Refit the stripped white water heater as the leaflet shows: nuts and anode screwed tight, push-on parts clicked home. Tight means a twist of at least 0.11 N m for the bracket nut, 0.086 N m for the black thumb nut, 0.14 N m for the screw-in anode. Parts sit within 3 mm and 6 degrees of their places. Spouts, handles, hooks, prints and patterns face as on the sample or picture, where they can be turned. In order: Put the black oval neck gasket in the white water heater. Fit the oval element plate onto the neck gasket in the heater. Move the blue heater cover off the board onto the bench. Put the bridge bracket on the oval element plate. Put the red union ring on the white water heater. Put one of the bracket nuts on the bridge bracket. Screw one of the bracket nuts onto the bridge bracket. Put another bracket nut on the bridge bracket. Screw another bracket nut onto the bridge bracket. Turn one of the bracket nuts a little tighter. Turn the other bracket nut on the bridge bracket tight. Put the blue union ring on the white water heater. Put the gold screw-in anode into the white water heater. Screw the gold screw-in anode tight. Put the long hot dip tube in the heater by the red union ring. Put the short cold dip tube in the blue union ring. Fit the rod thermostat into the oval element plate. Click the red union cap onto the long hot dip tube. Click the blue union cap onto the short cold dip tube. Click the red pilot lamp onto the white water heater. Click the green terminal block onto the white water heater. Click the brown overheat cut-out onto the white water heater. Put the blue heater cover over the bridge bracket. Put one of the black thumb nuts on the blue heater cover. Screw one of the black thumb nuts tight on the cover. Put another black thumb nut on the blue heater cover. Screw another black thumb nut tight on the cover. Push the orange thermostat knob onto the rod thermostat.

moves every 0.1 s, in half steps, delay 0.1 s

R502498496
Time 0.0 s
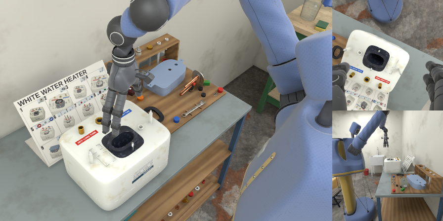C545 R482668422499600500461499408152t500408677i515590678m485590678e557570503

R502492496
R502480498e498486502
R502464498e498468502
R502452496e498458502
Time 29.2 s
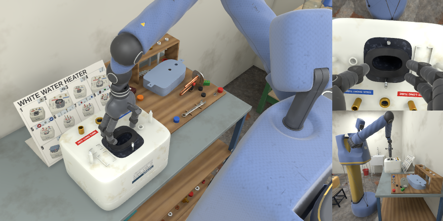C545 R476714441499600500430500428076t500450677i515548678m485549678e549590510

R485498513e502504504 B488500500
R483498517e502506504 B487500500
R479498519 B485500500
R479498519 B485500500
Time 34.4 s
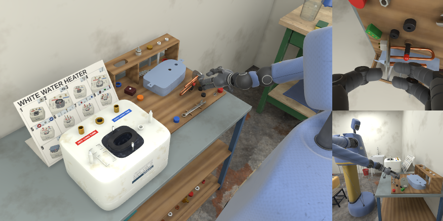C545 R570749569447548570430523432018t500479659i515520660m485519660e716654501

R500496498
hold
hold
R498496498
hold
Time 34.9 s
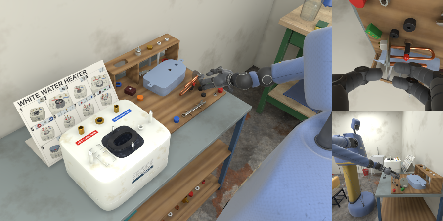C545 R570749569447548570430523432018t500479659i515520660m485519660e716654501

hold
R496504506e494506502
R493512516e487512509
R491516519e485512511
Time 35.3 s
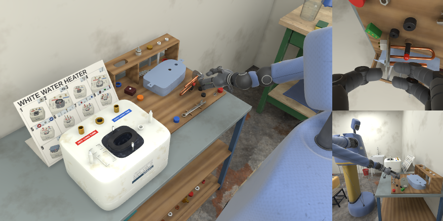C545 R570750571447548570430523432018t500479659i515520660m485519660e715655503

R489512517502500502500e485510511
R487508515e485508511
R489506513e487508509
R492502507
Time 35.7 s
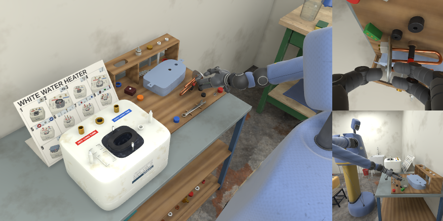C545 R567753575447547570430523432018t500479659i515520660m485519660e711657505

hold
hold
Rt500504500i500496500m500496500
Rt500505500i500495500
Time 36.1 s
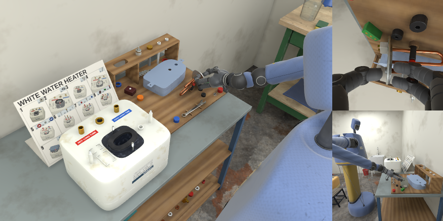C545 R567754576447547570430523432018t500479659i515520660m485519660e711657505

Rm500495500
Rt500504500i500495500m500495500
Rt500503500i500495500m500495500
Rt500503500i500495500m500495500
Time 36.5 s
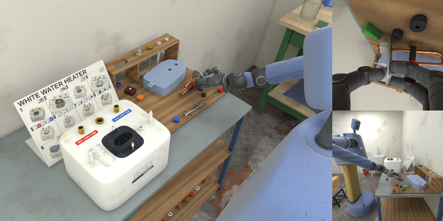C545 R567754576447547570430523432006t500485659i515514660m485513660e711657505

Rt500504500i500495500m500495500
Rt500499500i500495500m500500501
Rt500504497i500497498m500497498
Rt500510493i500493495m500492495
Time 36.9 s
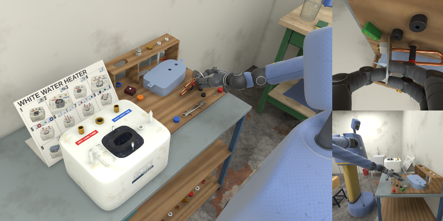C545 R567754576447547570430523432001t500487659i515510661m485510661e711657505

Rt500514490i500490493m500489493
hold
Rt500513492i500489494m500489494
hold
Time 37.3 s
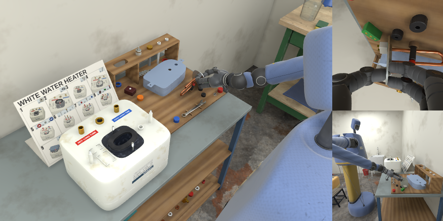C545 R567754576447547570430523432000t500488657i515509659m485509659e711657505

hold
hold
hold
R500494496
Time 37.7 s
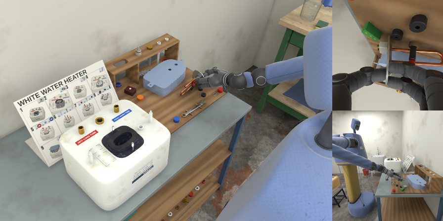C545 R567754576447547570430523432000t500488657i515509659m485509659e711657505

R502494496
hold
hold
hold
R500490498
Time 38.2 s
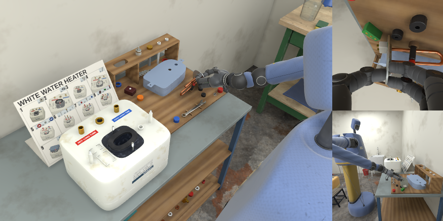C545 R567754576447547570430523432000t500488657i515509659m485509659e711657505

R498484498
R498470498
R498456498
R498438498
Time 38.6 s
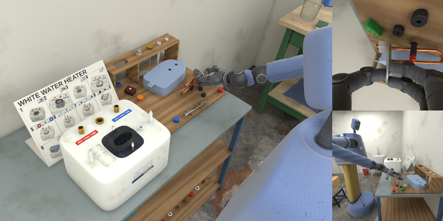C545 R567749576447547570430523432000t500488657i515509659m485509659e713656504

R494432496498502498500
R487438491490506495500
R481448487483510491500
R477458481479512487500
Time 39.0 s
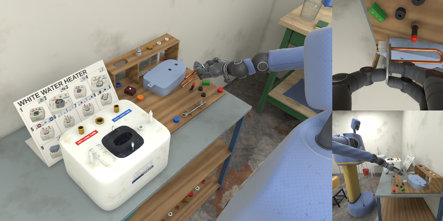C545 R564737575451553569428521433000t500488657i515509659m485509660e713653504

R475466478475514484500e433462548
R472472476473514484500e419456553
R472474476473516484500e407454556
R468484470469518480500e388456559
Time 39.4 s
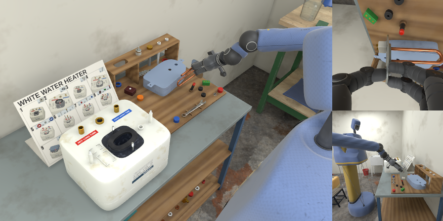C545 R560733571461568563425517436000t500488658i515509659m485509659e702647511

R458488463464520476500
R451498459460524474500
R449510457458524475500
R451520455458524473500
